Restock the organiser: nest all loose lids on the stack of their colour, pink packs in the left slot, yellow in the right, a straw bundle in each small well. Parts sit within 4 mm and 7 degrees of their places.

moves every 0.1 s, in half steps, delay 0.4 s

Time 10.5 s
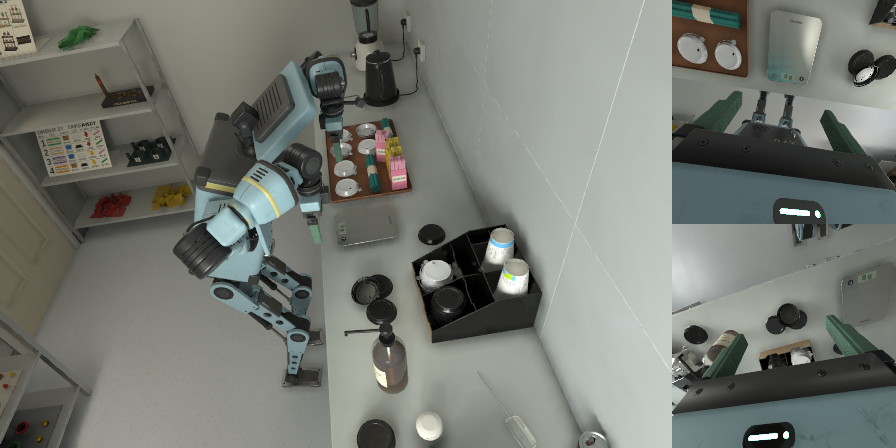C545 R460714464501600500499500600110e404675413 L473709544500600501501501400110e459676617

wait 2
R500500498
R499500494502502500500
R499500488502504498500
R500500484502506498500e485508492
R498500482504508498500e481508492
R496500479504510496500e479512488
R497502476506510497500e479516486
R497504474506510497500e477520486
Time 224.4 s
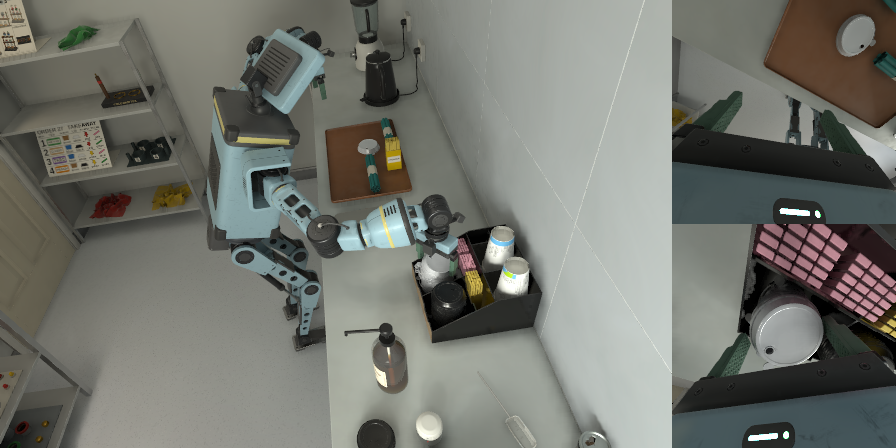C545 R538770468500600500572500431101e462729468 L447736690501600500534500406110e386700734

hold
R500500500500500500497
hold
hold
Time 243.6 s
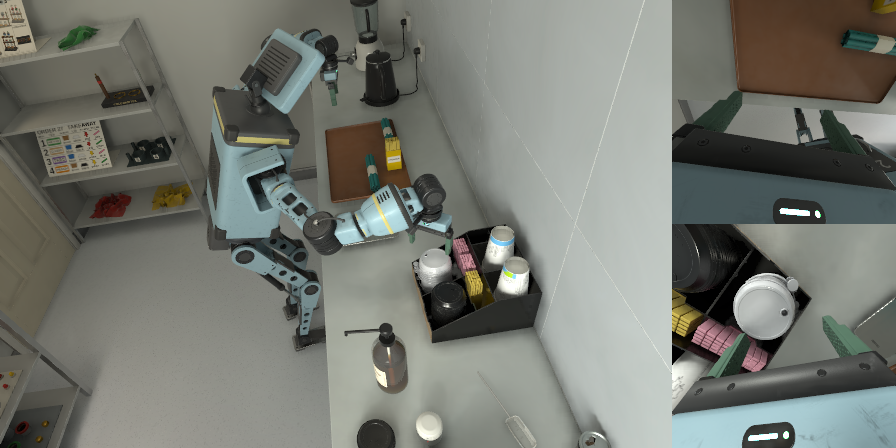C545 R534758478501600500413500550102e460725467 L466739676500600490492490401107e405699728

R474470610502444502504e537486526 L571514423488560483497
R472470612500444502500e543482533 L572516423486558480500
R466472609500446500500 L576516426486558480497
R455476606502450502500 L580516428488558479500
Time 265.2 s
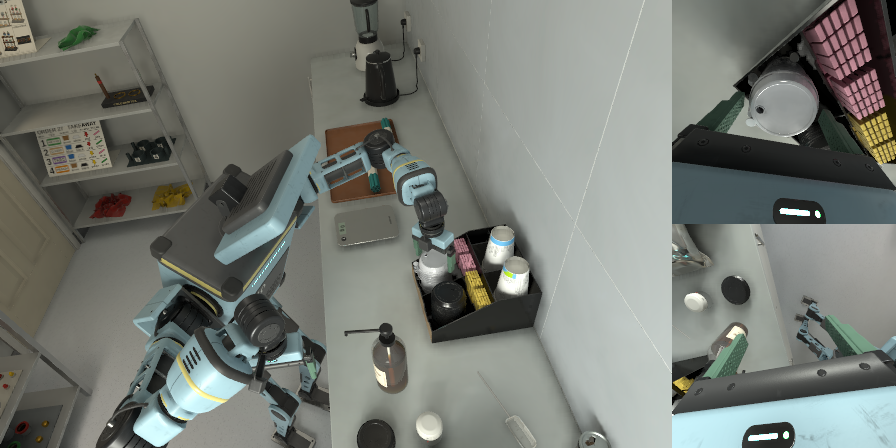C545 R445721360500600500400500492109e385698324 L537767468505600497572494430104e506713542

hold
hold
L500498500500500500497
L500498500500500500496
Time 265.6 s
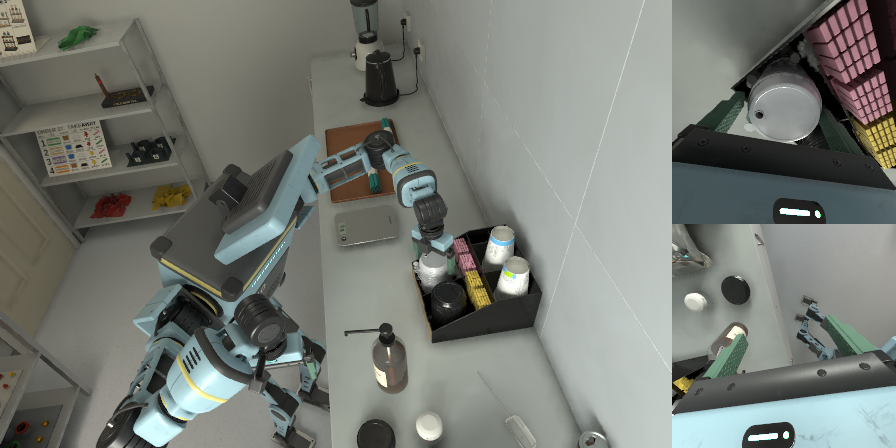C545 R445721360500600500400500492109e385698324 L537769468506600496572493430104e506714543

hold
L500500500500500500497
hold
L500500500500500500497
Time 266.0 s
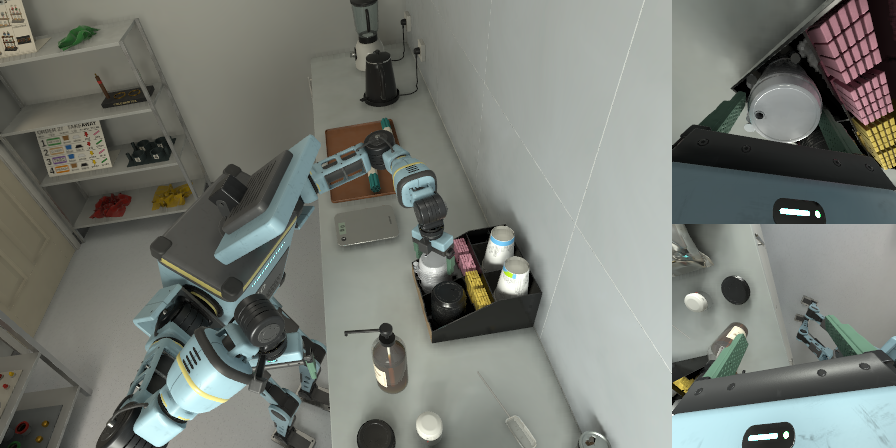C545 R445721360500600500400500492109e385698324 L537769469506600496572493430100e506714543

hold
L500500500500500500497
hold
hold
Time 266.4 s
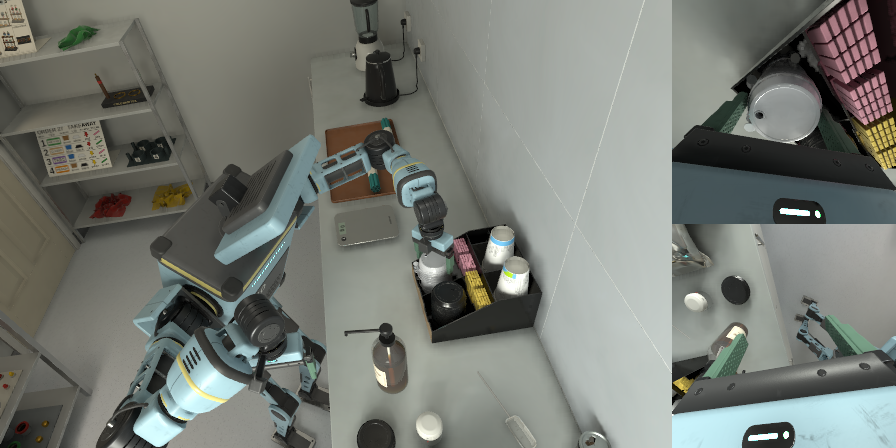C545 R445721360500600500400500492109e385698324 L537769468506600496572493430094e506714543

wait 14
L500500500500500500497
L500500500500500500509
L500496500
L500494500502500502500
L502490498504500504500
L502492498504500504500e504488484
L502492498503500506500
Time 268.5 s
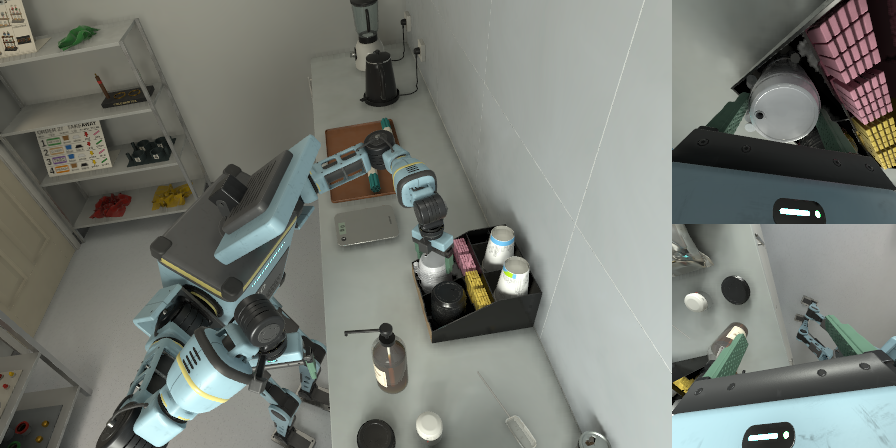C545 R445721360500600500400500492109e385698324 L537769469506600496572493430091e506714543

L502494498503500506500
hold
hold
hold
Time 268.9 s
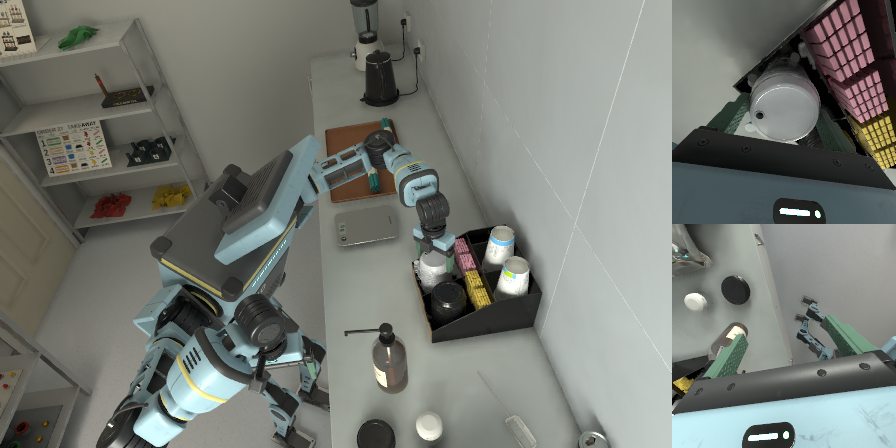C545 R445721360500600500400500492109e385698324 L537768468503600499572497430091e506713541

hold
L500502500
L500506500
L500508500500500502500
L500508500
L500508500
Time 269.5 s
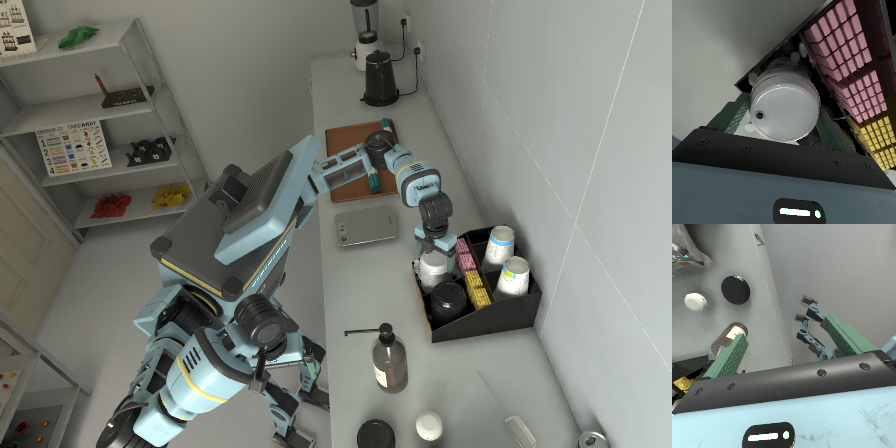C545 R445721360500600500400500492109e385698324 L537767468500600500572500430091e507712540

L498508500
L500508500
L500506500
L500502500500500500510
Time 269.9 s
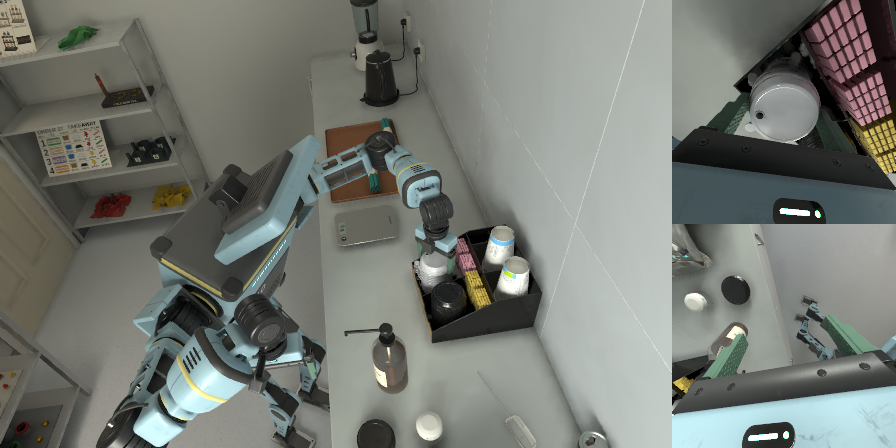C545 R445721360500600500400500492109e385698324 L538769468499600500572500430091e507713539

L500500500500500500504
hold
L500500500
L500500500500500500507
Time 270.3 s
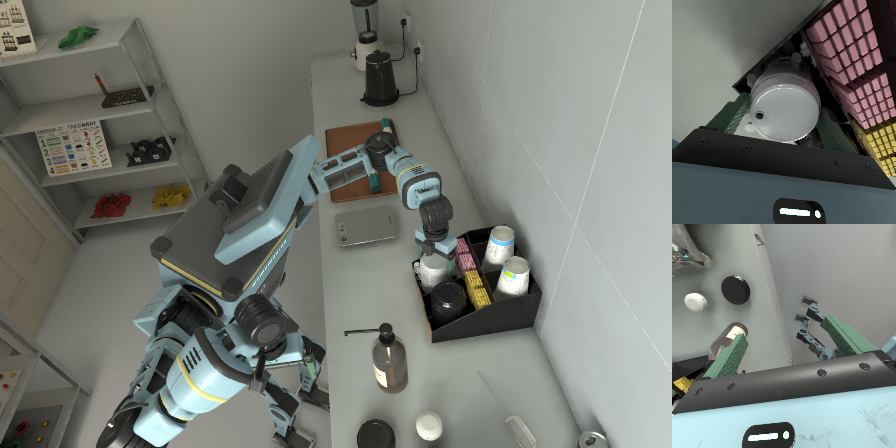C545 R445721360500600500400500492109e385698324 L537770468500600500572500430092e507713539

hold
hold
hold
hold
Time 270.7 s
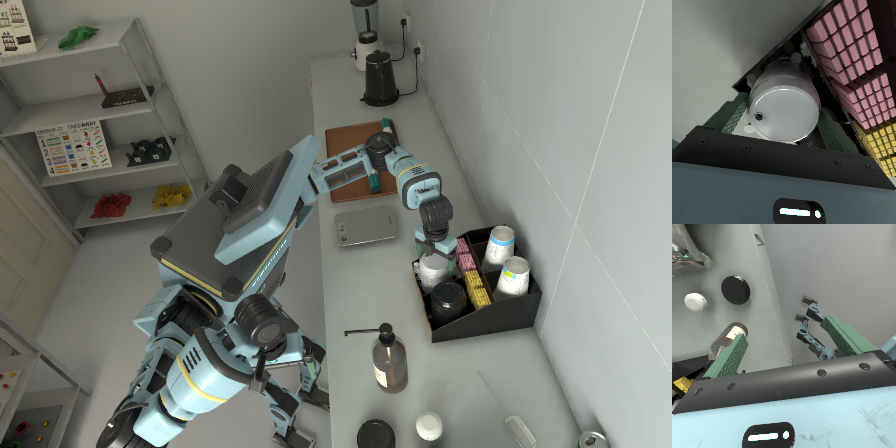C545 R445721360500600500400500492109e385698324 L537770468499600500572500430095e507713539

hold
L500492500
L500482500
L499466506502502498500
L498454518504506498500
L496450542506514501500
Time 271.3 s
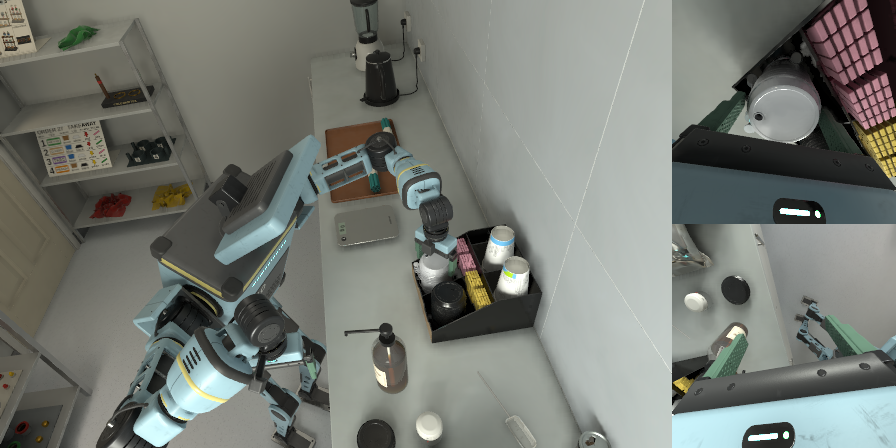C545 R445721360500600500400500492109e385698324 L537770468499600500572500430102e507713539

L493454568510524503500
L490470595514534503500e474492556
L492488616515540506500e467498569
L497506626517542508500
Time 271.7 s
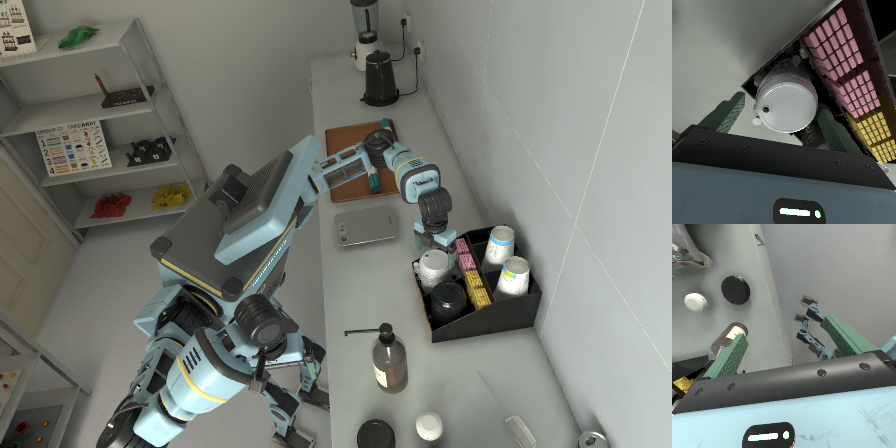C545 R445721360500600500400500492109e385698324 L537762471500600502569501428102e506711540

L501520627517544508500
L505528627517544508500
L507530627517544510497
L504530629517542512496
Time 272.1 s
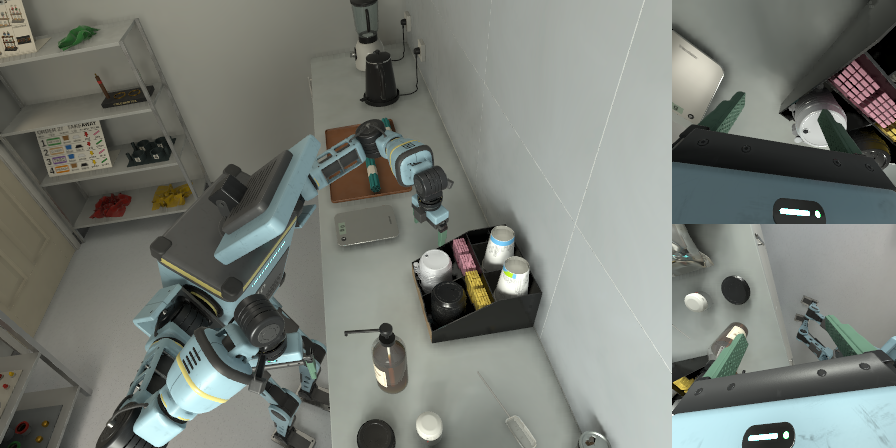C545 R445721360500600500400500492109e385698324 L536756493499599512548511413102e501709552

L500530629517540514500
L494532628517540514497
L491530626517540514500
L487530625516540516497
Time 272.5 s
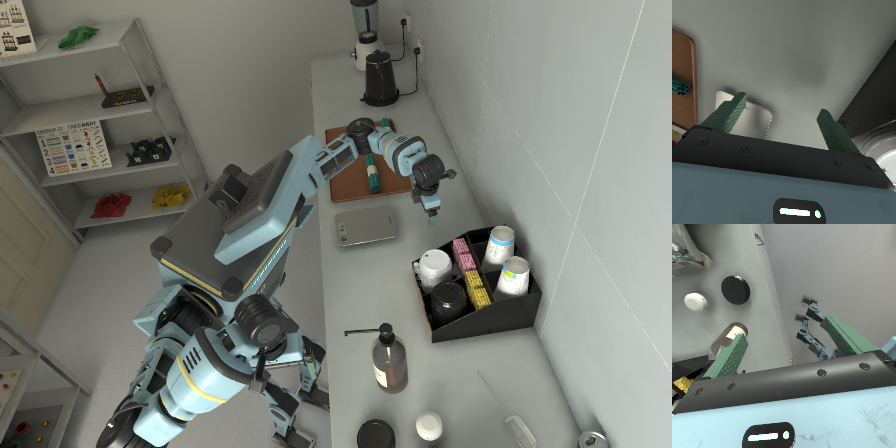C545 R445721360500600500400500492109e385698324 L537762521498597524516524404098e492716567

L483528623516540518500
L477528626516540520497
L471526624516538520500
Re502500500 L467522623518538522497e432532535
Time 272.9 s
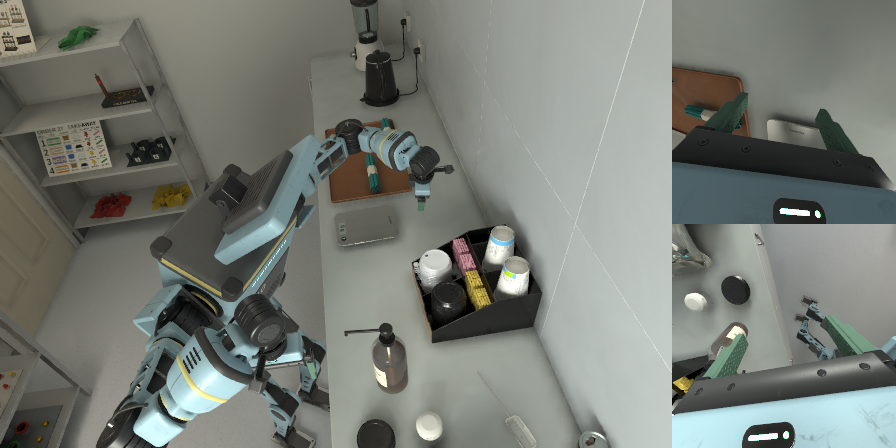C545 R445721360500600500400500492109e385698324 L536769549497593536485535408092e481722579

L465516621518540522500
L465510623515540526497
L466502627517538528500
L472498628517538528497e448512515
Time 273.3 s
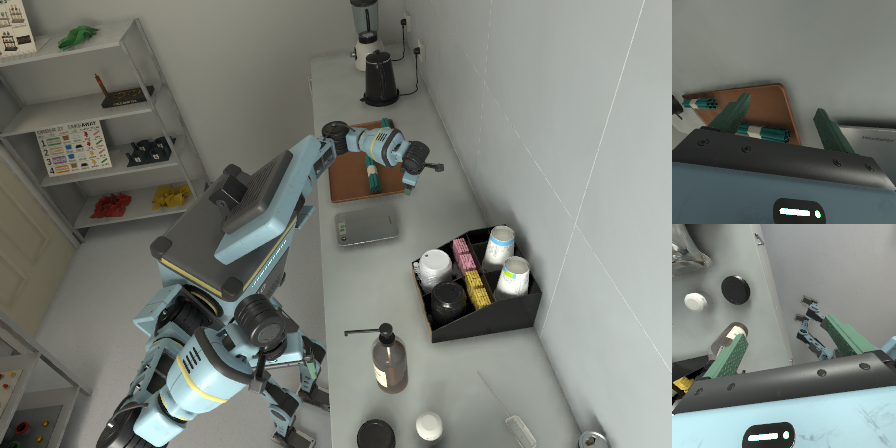C545 R445721360500600500400500492109e385698324 L530775576496588548454541421086e468728588

L479496626517538530500e457508511
L484496629517536530497e467500509
L486496631517534532500e475496505
L486496631517534532497e483494504
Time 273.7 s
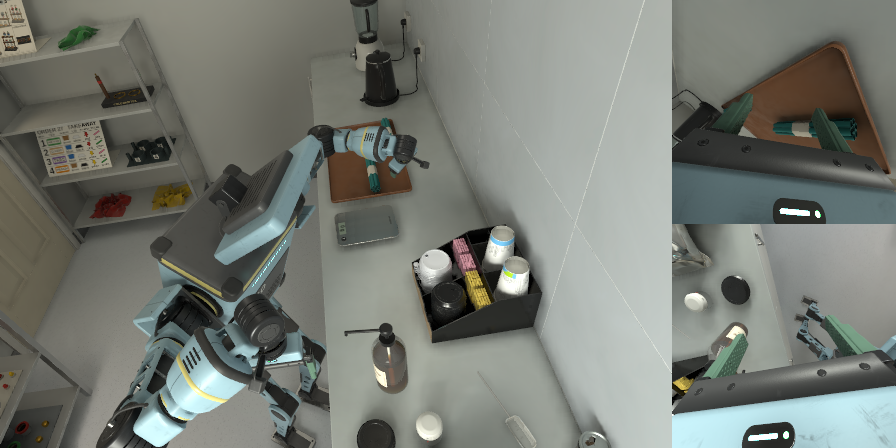C545 R445721360500600500400500492109e385698324 L523777604495580560426537443080e453733594

L487496627515532532500e490492503
L488494615515528530497e498492502
L492496596513524526500
L497498568508518519497
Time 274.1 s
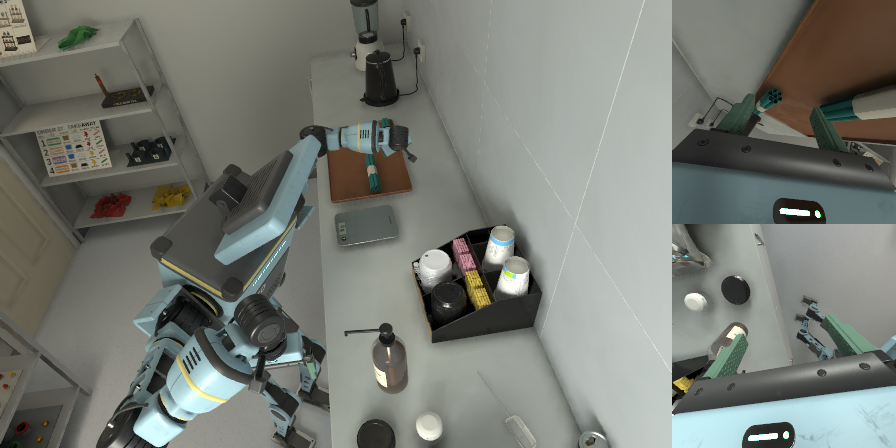C545 R445721360500600500400500492109e385698324 L519776632494571570408522469074e446734596

L500498542505512513500
L502498518504506504497
hold
hold
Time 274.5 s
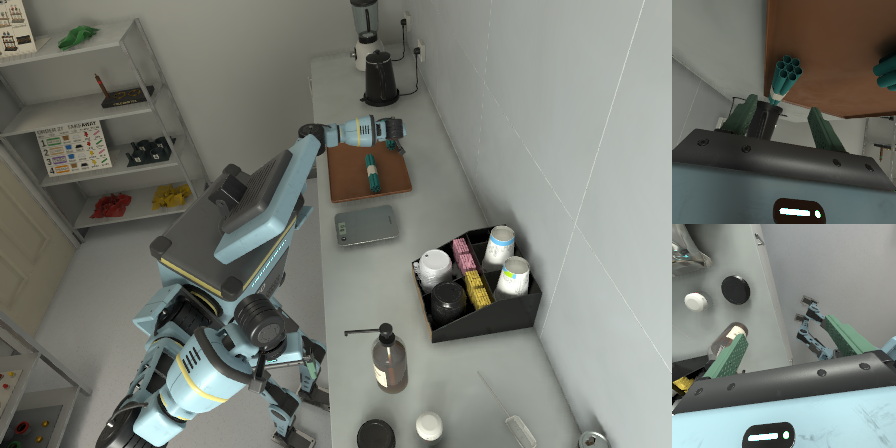C545 R445721360500600500400500492109e385697324 L516776655493563577401504489068e444732596

hold
hold
L502508500500500500497
L504516498500500500496
L504526498500498500497
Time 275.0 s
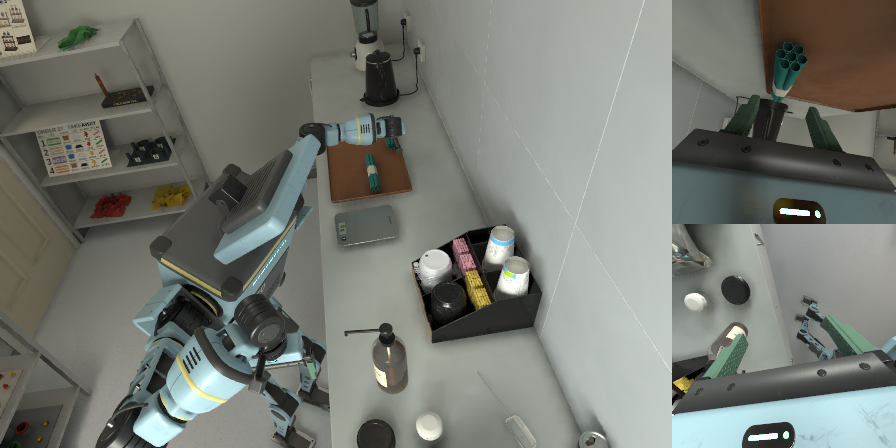C545 R445721360500600500400500492109e385697324 L516775659494561579400500492065e445732596

L504534498
L504540498498500500497
L502540498
L498534500500500502497
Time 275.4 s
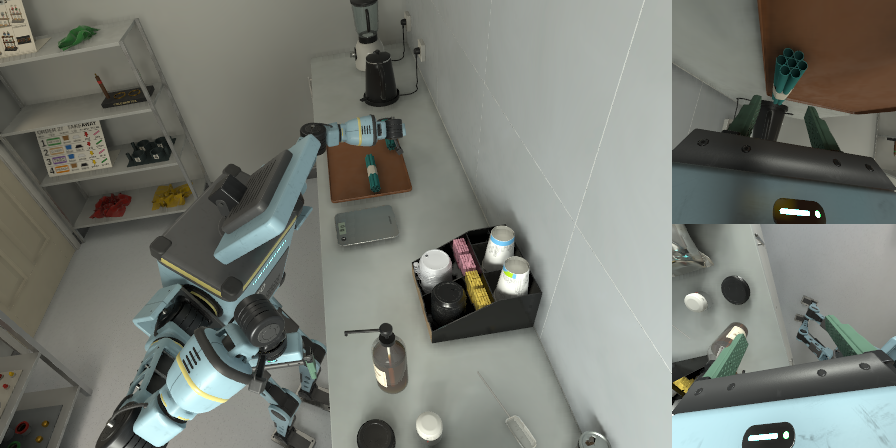C545 R445721360500600500400500492109e385697324 L517778659494561579400500492059e446732596

L496528500
L498520498498500500497
L498516500e500506502
L498510500500500500497e500506500
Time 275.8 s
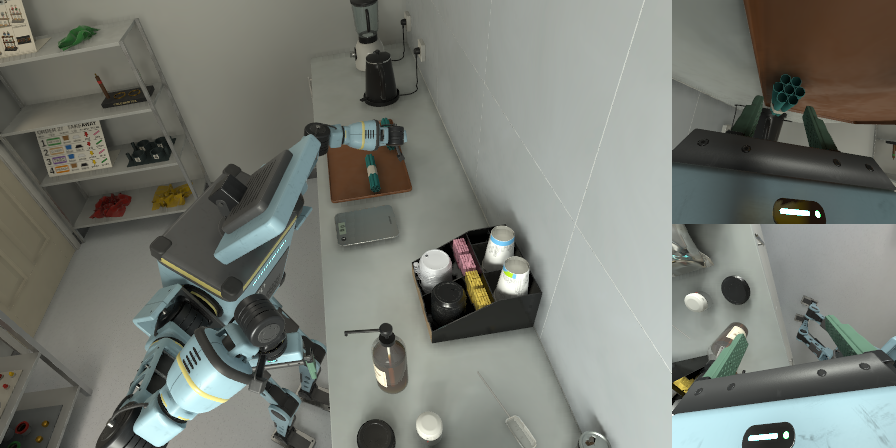C545 R445721360500600500400500492109e385697324 L517786659493561579400500492053e449732596

L498506500e500502500
Le500500500
hold
L500500500500500500497
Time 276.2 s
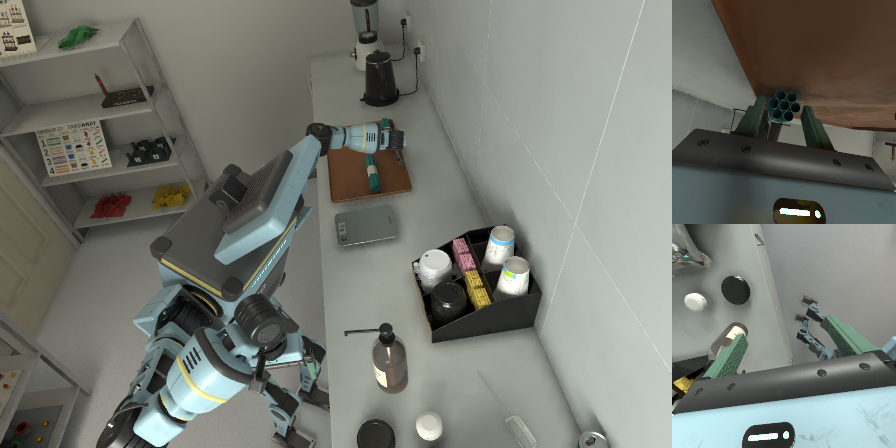C545 R445721360499600500400500492109e385698324 L517790659493562578400500492047e450732595

hold
L500500500500500500497
hold
L500500500500500500497
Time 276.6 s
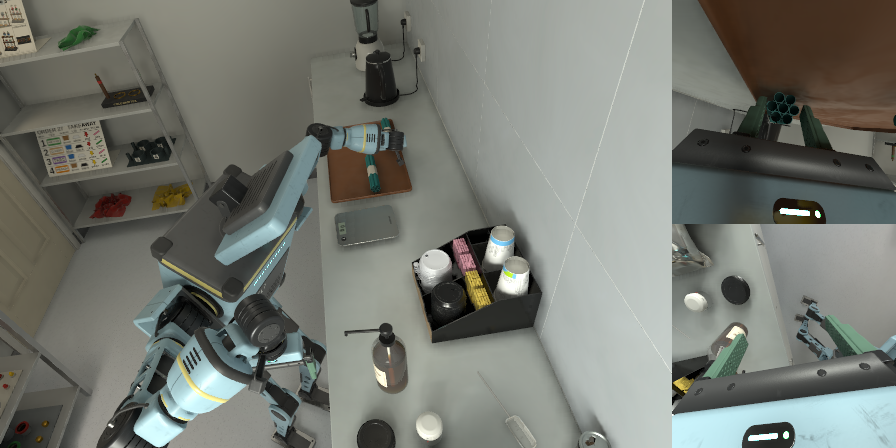C545 R445721360500600500400500492109e385698324 L517791659493562578400500492044e450732595

hold
L500500500500500500497
hold
hold
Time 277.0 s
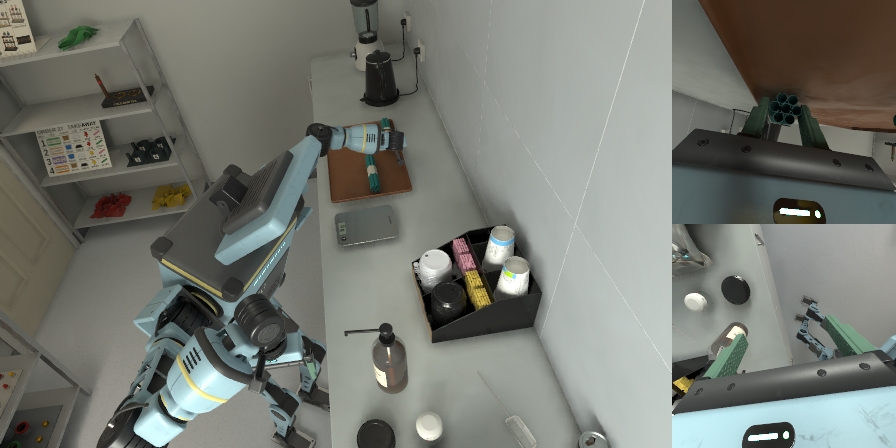C545 R445721360500600500400500492109e385698324 L517791659493562578400500492039e450732595

hold
L500492500
L500484500
L500470496500500498500
L503460488498498496500
L507452469497496490500
L512446447494494481500e473504505
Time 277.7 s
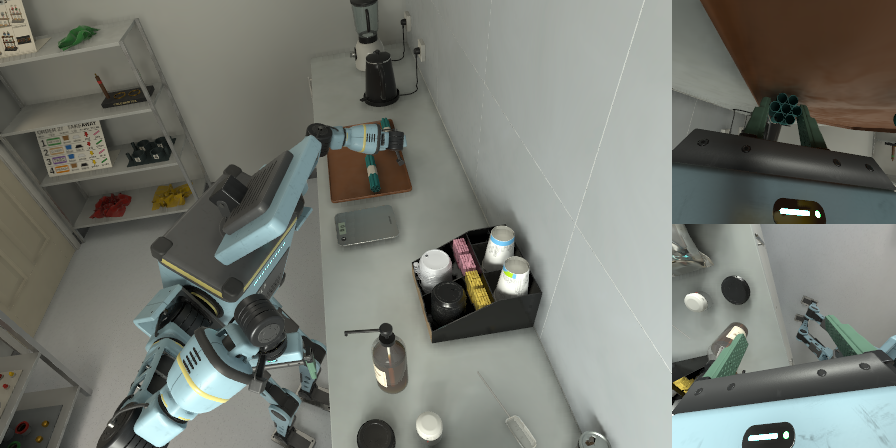C545 R445721360500600500400500492109e385698324 L517790659493562578400500491038e450732595

L518444421491490471500e471512505
L520446402490486465500e482514502
L524448390486486462500e490510501
L526452386484486464500e500510500
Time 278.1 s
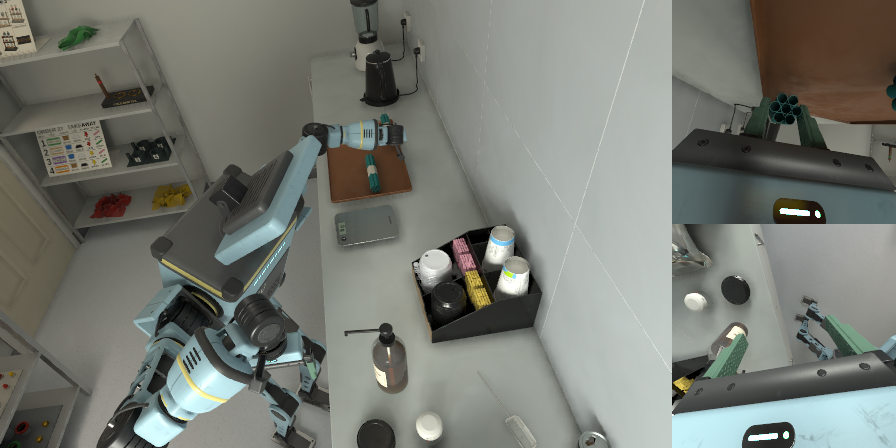C545 R445721360500600500400500492109e385698324 L518782655495563577401504490038e446732596

L532448387482484462500e516506498
L540450390480482462500e533504493
L551448395480482464500e547498491
L561446396478482463500e560490486
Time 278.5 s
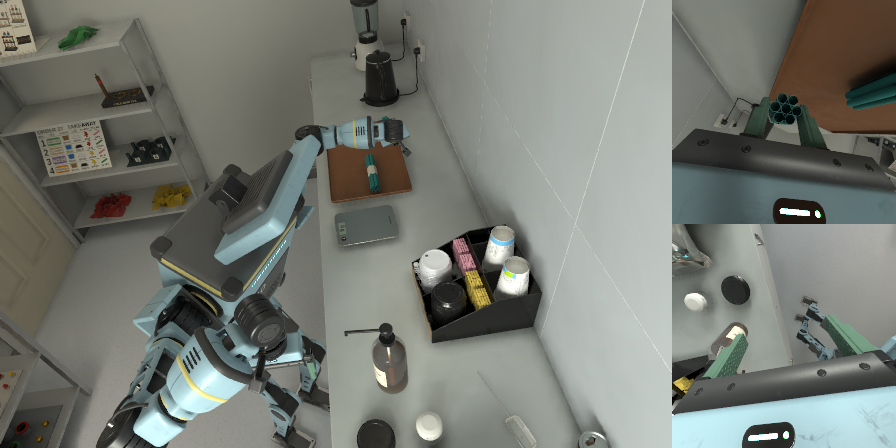C545 R445721360499600500400499492109e385698324 L521770635504569572405526481038e441734597

L565448400478482465500
L569448401477480467500
L567450398477480469500
L563450396477482471500
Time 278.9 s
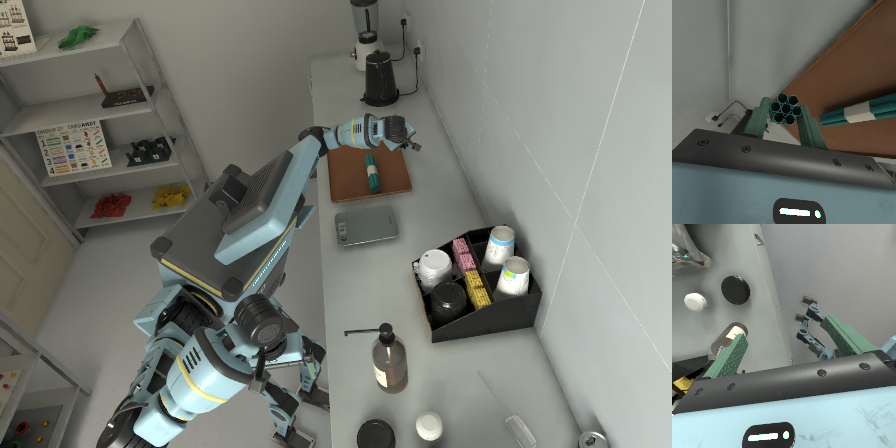C545 R445721360500600500400500492109e385698324 L530759612517576563419547464038e447735596

L555452395475482473500
L548452392475482473500
L538452387475482473500
L528452384474484475500
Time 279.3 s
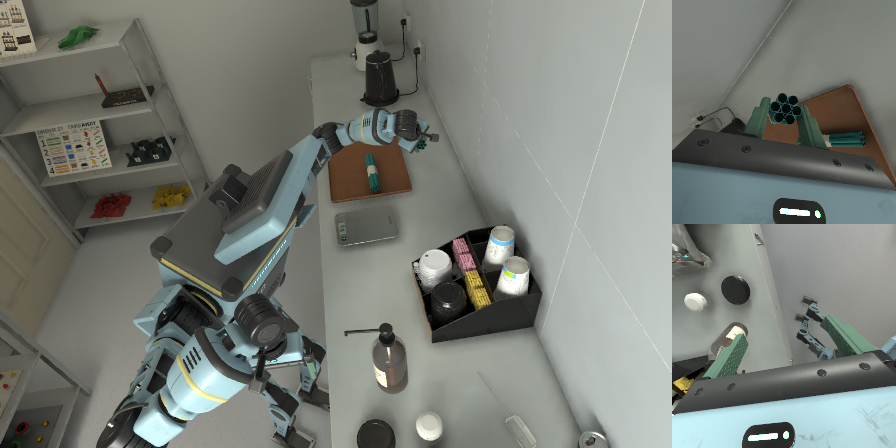C545 R445721360500600500400500492109e385698324 L544747589528580553439557445038e462729591

L518452383474484477500
L511452380472482479500e542464460
L505452380472482479500e538460460
L500450381470482479500e537462458
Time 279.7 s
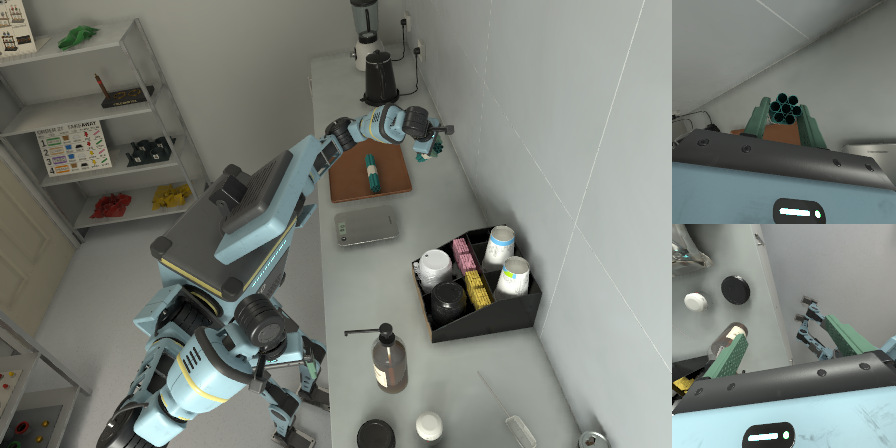C545 R445721360500600500400500492109e385698324 L554737566538583542460555427038e475722584

L495452381470482481500e537466454
L490450382468482482500e535468451
L484448384466480482500e532462449
L480448387466480482500
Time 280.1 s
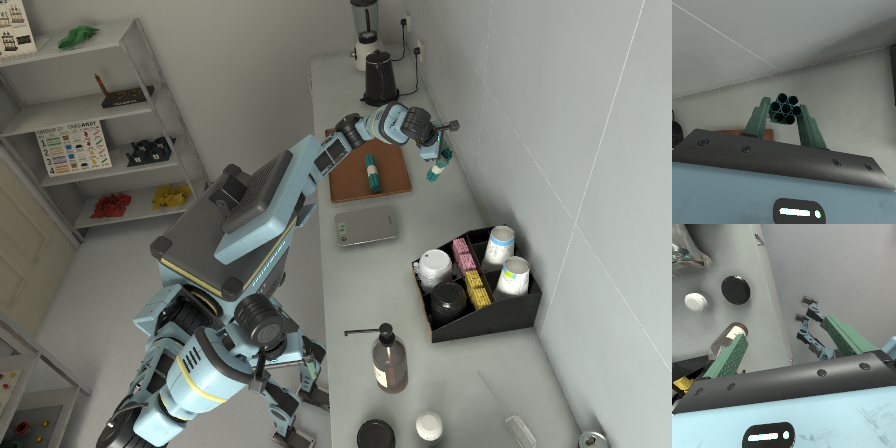C545 R445721360500600500400500492109e385697324 L557726539547583531479544413038e485714575

L478450399467484484500
L481460414471486489500
L484470440479490492500
L490480463486494495500
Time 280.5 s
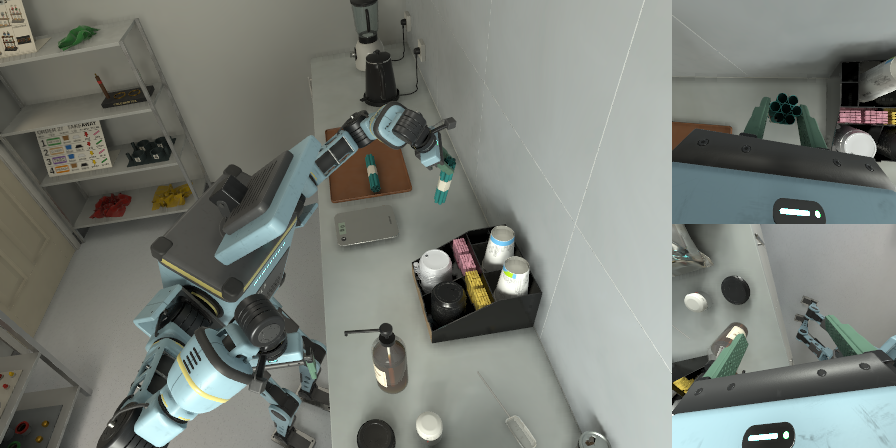C545 R445721360499600500400500492109e385698324 L554715514555582518497524403038e492706564

L496490483
L498498496
L500500500500500500500
hold
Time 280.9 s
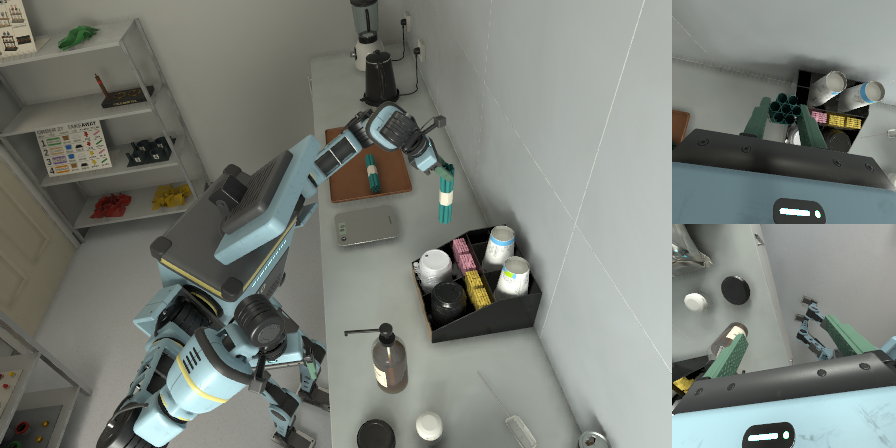C545 R445721360500600500400500492109e385698324 L550706495561579508509503400038e497701555

L502500500
L511500495
L521500488
L541500478e508490477
L557500470
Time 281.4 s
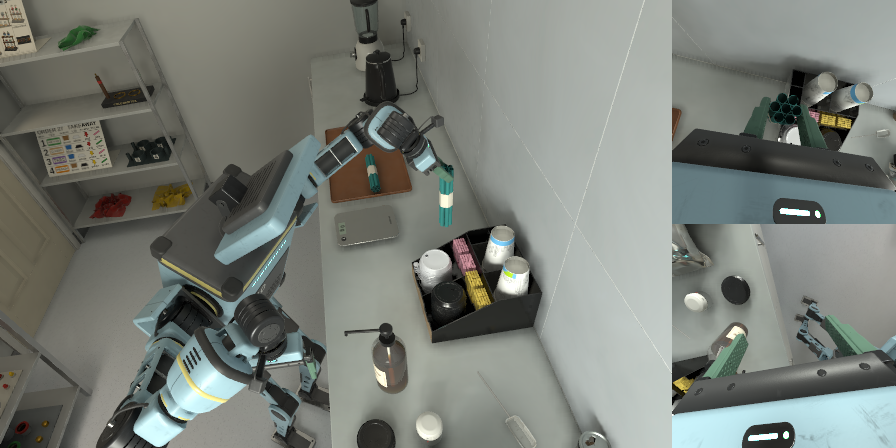C545 R445721360500600500400500492109e385698324 L549705493561579506510500401038e497700554

L572500463500498498500
L580500462
L584500469
L579504480
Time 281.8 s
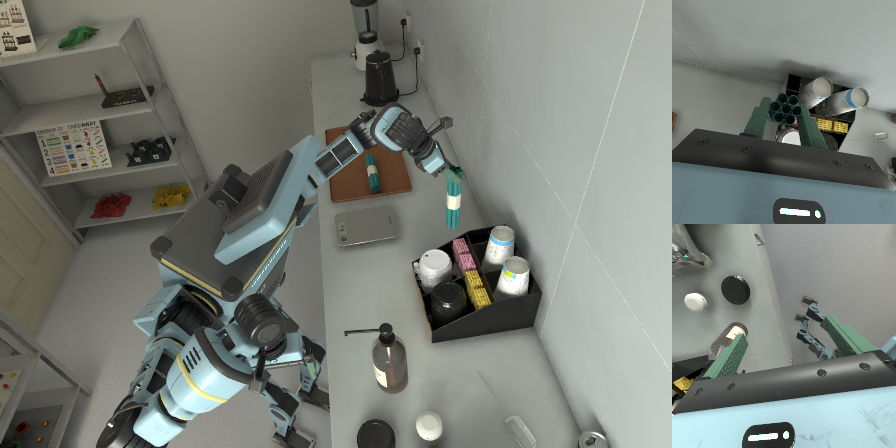C545 R445721360500600500400500492109e385698324 L556705489561579506510500401038e498699551

L571508493e510496461
L562510503
L548512507
L533516508
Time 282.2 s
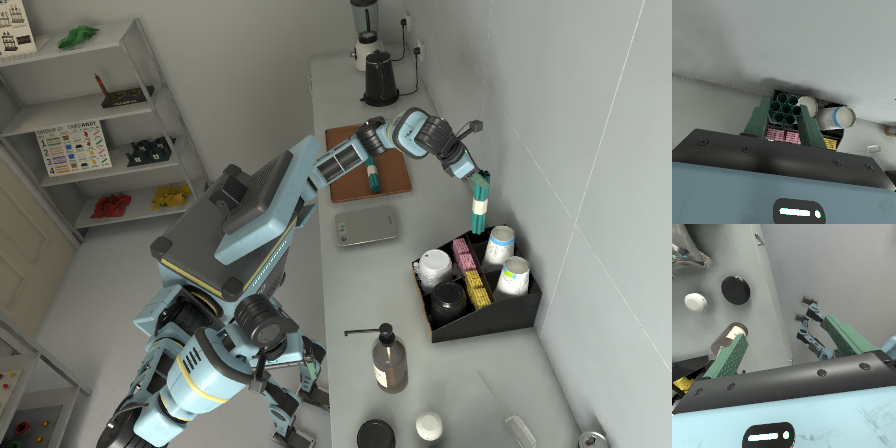C545 R445721360500600500400500492109e385698324 L573705482561579507511500401038e503698538

L519514510
L507512509
L501512506
L499516506
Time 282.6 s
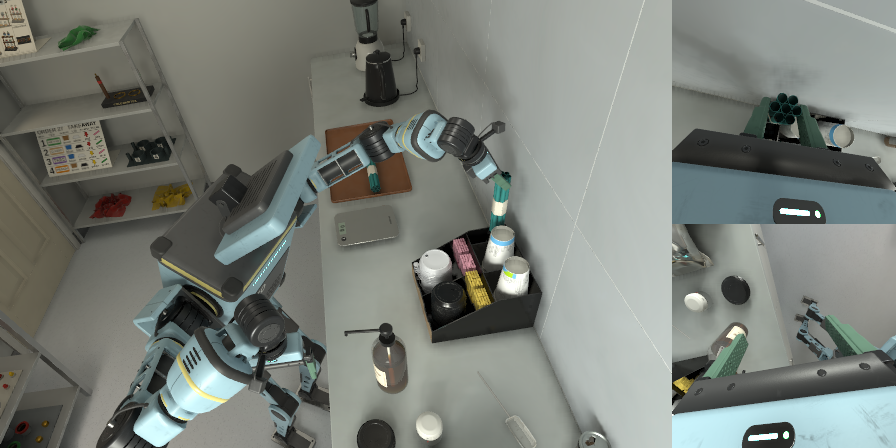C545 R445721360500600500400500492109e385698324 L585708482561579507511500401038e505698531

L500524504
L500534500
L500548500
L500558500502500500500
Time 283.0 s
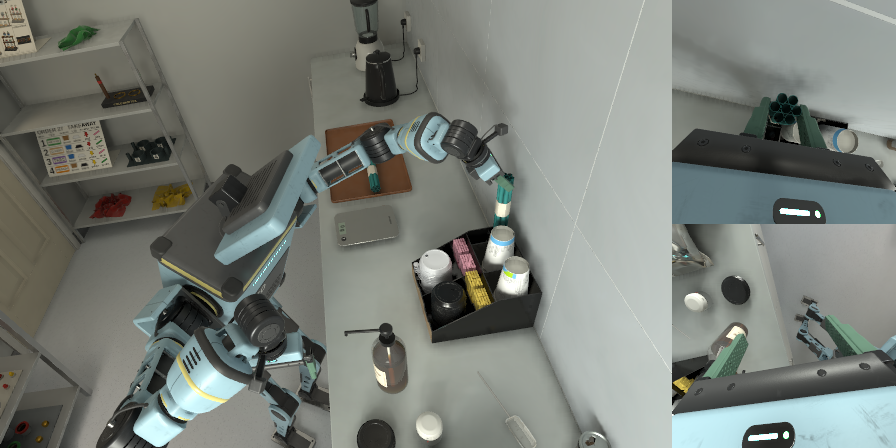C545 R445721360500600500400500492109e385698324 L587711483562578506511499401038e506700532

L500566500e502526518
L500572500e502524518
L500574500
L500574500
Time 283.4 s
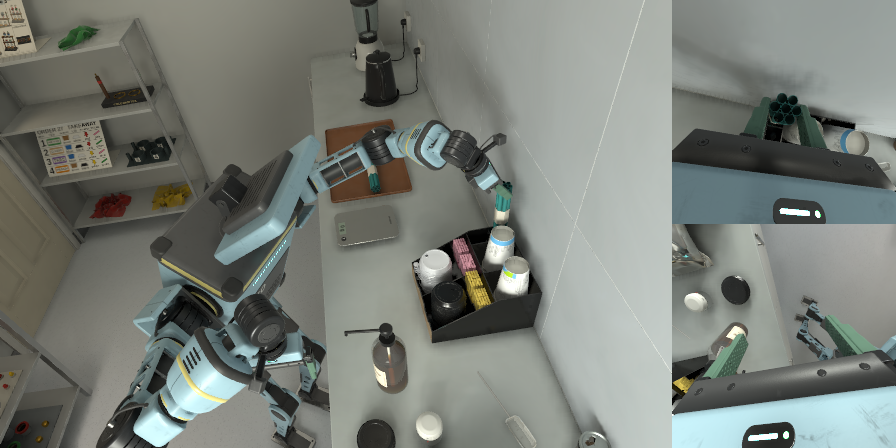C545 R445721360500600500400500492109e385698324 L587719483562578506511499401038e506704535

L498564500
L498556500
L500540500
L500530500
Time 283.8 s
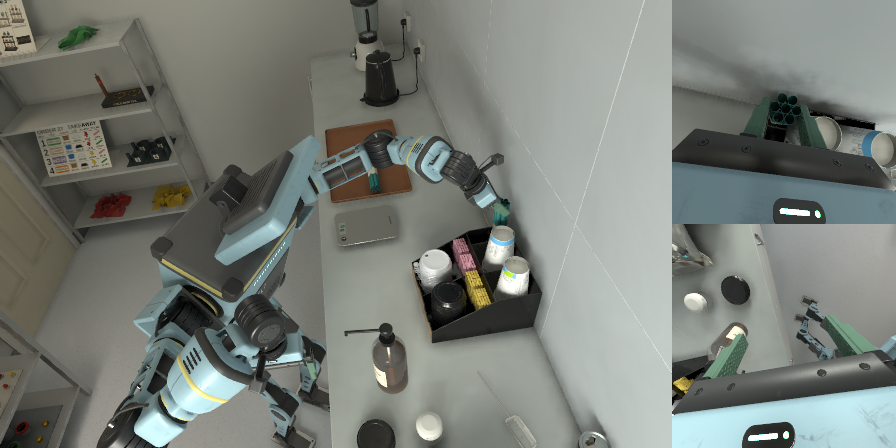C545 R445721360500600500400500492109e385698324 L587735483562578507511500401038e507710539

L500518500
L500508500500500502507
hold
hold
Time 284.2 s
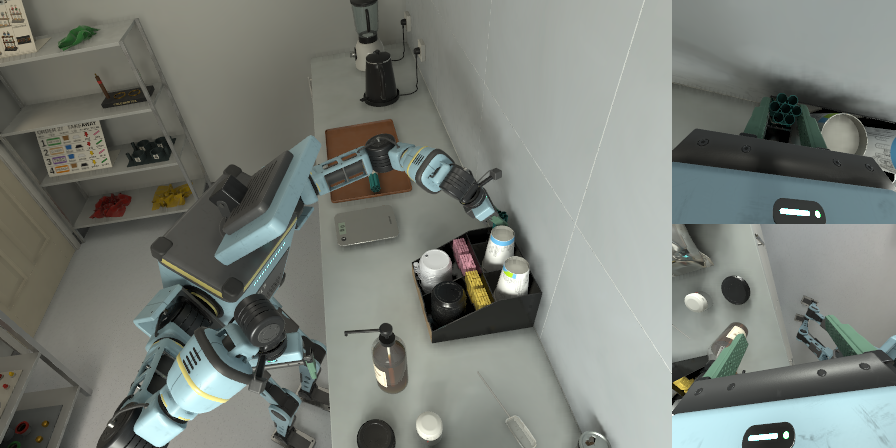C545 R445721360500600500400500492109e385698324 L587746483562578507511500401038e507716541

hold
hold
hold
hold
L500500500
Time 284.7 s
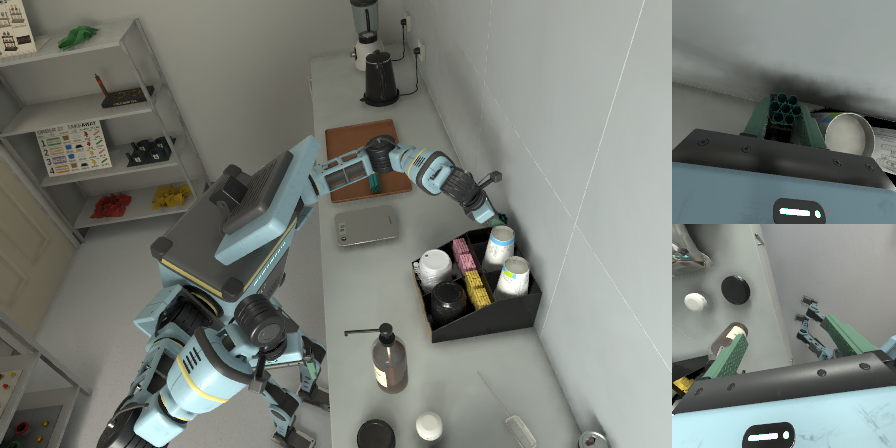C545 R445721360500600500400500492109e385698324 L587748483561579507511500401038e507717541

hold
hold
hold
hold
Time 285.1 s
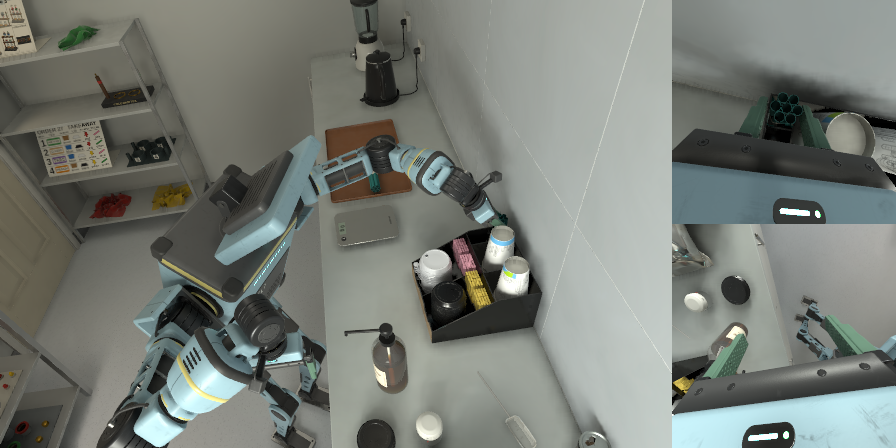C545 R445721360500600500400500492109e385698324 L587748483561579507511500401045e507717541

hold
hold
L496494500
L492486499
L486472499
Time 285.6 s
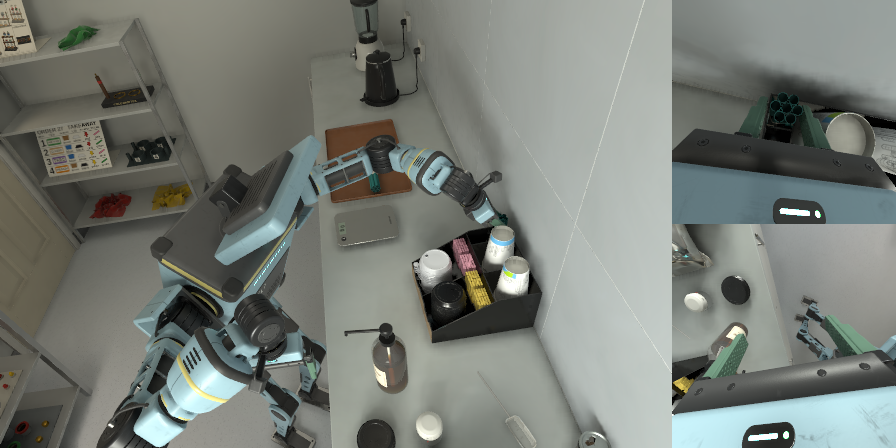C545 R445721360500600500400500492109e385698324 L587748483561579507511500401045e507717541

L480460498e493480507
L474450497e493474505
L466448498500500502500e493472505
L450458499499498508500
L432468499497498512514
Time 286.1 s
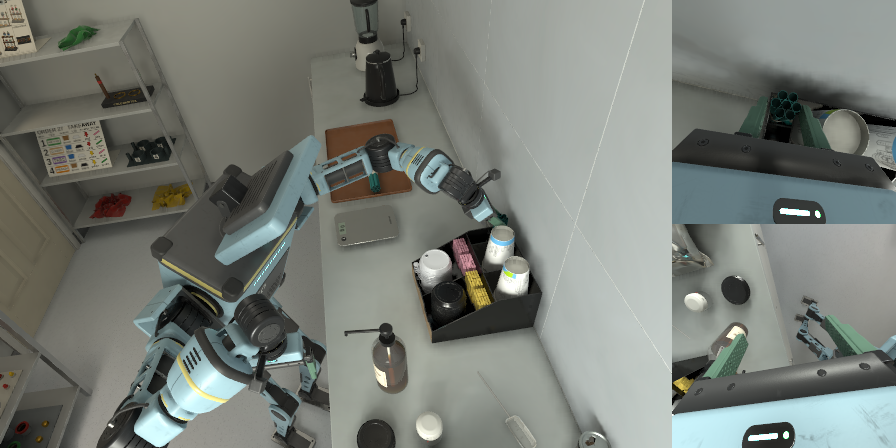C545 R445721360500600500400500492109e385698324 L585744483561579507511500401045e507716541

L411486501494496519500
L393500501493494527530
L381506501495494532500e488496523
L377510499494494534531e487496525
